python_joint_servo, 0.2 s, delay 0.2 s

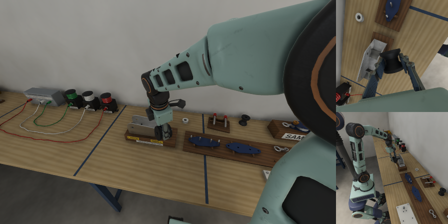R joints -22 6 19 114 -12 52 101, 385 251 179, 20 0 -98, -79 -59 -16, 50. Torso joints 269. Base. Camera 4 152 616, 76 15 -64, 20 -98 0
arm.servo_j([-0.388, 0.106, 0.330, 1.993, -0.208, 0.905, 1.770])
arm.gripper.move(0.050)
torso.move(0.269)
base.move(0.000, 0.000, 0.000)

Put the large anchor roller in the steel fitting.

arm.servo_j([-0.479, 0.210, 0.374, 1.878, -0.399, 0.886, 1.708])
arm.gripper.move(0.041)
